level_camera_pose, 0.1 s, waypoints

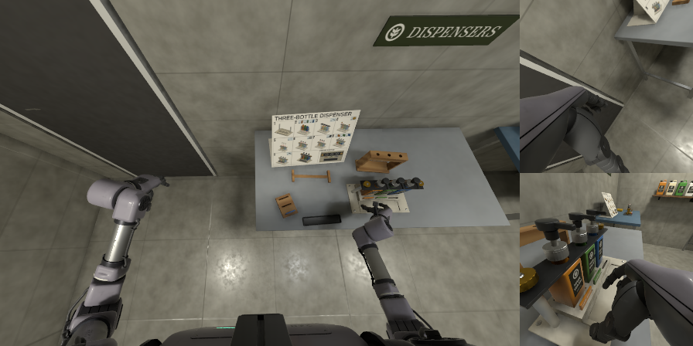R 544 845 155, -5 86 51, 100 5 2, 41, tips 15 8 124, 24 84 126, 5 43 74, -11 40 66, -27 37 60. L -409 677 166, -21 95 -23, -24 -28 -93, 96, tips 15 12 123, 26 -105 124, 5 -106 125, -16 -106 122, -40 -102 103. Base. Camera 917, 0 93 36, 100 0 0
R636711289495586551600505502041t500500500i500500500m500500500r500500500l500500500 L398669292479595477476472407096t500500500i500500500m500500500r500500500l500500500 B500500500

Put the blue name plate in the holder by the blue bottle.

R635711289495586551600505502041t500501500m500500499r500500499 L397669292478595478477473407096 B500511500
